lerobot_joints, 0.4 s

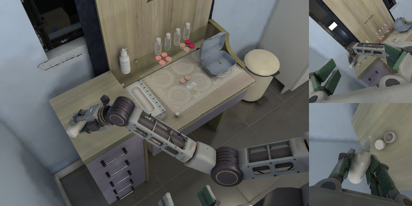R joints 54 -11 17 65 -14 -66 -90, 888 -268 196, 76 -3 -64, -63 18 -75, 39. L joints 18 7 -19 138 48 -68 144, 484 -35 374, 51 -86 -9, -80 -43 -42, 112. Torso joints 251. Camera 528 164 1089, 10 -54 -84, -98 -19 1
{"right_j1.pos": 53.7, "right_j2.pos": -11.0, "right_j3.pos": 16.9, "right_j4.pos": 65.4, "right_j5.pos": -14.3, "right_j6.pos": -65.8, "right_j7.pos": -90.3, "right_grip.pos": 35, "left_j1.pos": 18.4, "left_j2.pos": 6.6, "left_j3.pos": -18.6, "left_j4.pos": 137.6, "left_j5.pos": 48.0, "left_j6.pos": -68.1, "left_j7.pos": 143.7, "left_grip.pos": 100, "t1.pos": 250.9}

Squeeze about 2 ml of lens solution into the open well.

{"right_j1.pos": 57.5, "right_j2.pos": -12.1, "right_j3.pos": 21.7, "right_j4.pos": 60.7, "right_j5.pos": -17.3, "right_j6.pos": -63.7, "right_j7.pos": -74.4, "right_grip.pos": 33, "left_j1.pos": 18.4, "left_j2.pos": 6.6, "left_j3.pos": -18.6, "left_j4.pos": 137.6, "left_j5.pos": 48.0, "left_j6.pos": -68.1, "left_j7.pos": 143.7, "left_grip.pos": 100, "t1.pos": 250.9}
